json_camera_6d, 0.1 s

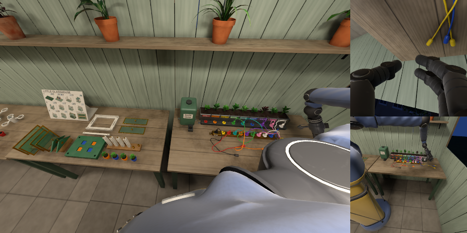R 1000 179 804, 50 83 25, 58 -53 62, 26, tips 0 -25 176, 15 23 178, -15 23 178. Base. Camera 1735, -1 -66 -75
{"arm": {"position": [1.000, 0.179, 0.804], "rotation": [-0.645, 0.160, 0.748, 0.582, -0.531, 0.616], "gripper": 0.026, "thumb": [0.000, -0.025, 0.176], "index": [0.015, 0.023, 0.178], "middle": [-0.015, 0.023, 0.178]}, "base": [0.000, 0.000, 0.000]}

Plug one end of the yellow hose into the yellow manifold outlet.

{"arm": {"position": [1.049, 0.191, 0.821], "rotation": [-0.346, 0.047, 0.937, 0.747, -0.591, 0.305], "gripper": 0.026, "thumb": [0.000, -0.025, 0.177], "index": [0.015, 0.023, 0.178], "middle": [-0.015, 0.023, 0.178]}, "base": [0.000, 0.000, 0.000]}
